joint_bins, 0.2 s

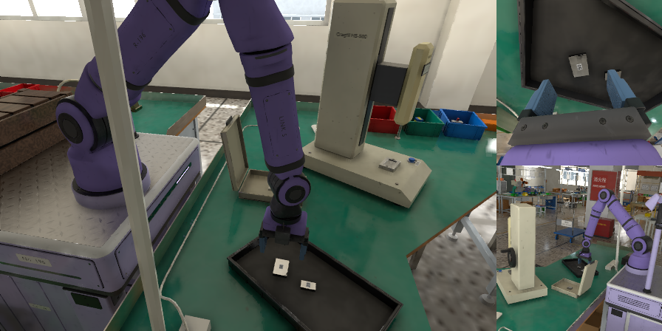R joints 14 44 10 126 -33 13 -63, 700 -117 81, 0 0 -100, 100 -4 0, 85. Camera 719 -629 614, -17 84 -51, 98 20 0

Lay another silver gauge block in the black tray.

139 112 141 131 133 143 122 254
